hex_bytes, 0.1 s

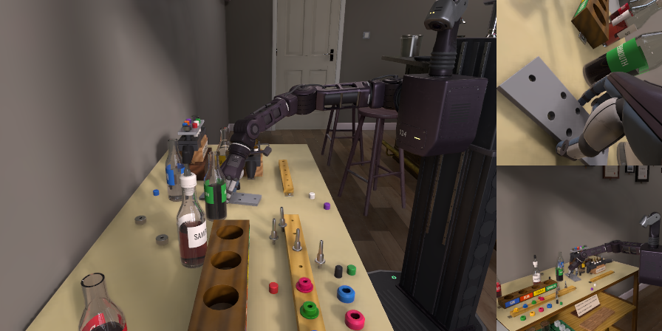R -57 433 909, -21 98 4, -26 -2 -97, 37, tips 12 5 104, 13 71 106, 6 36 55, -8 34 50, -18 33 45. Base. Camera 1245, 0 35 94, 100 1 0

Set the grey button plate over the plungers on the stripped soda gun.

7F080C7E6800800800BB8800800800800800800800800800800800800800800800800800800
